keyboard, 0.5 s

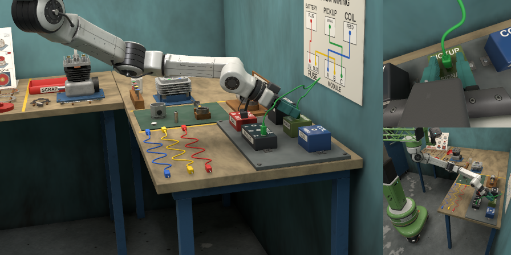R 293 544 1873, 85 53 2, 3 0 -100, 32. Base. Camera 631, -2 30 96, 100 5 0

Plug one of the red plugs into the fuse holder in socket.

> a14 r21 s1
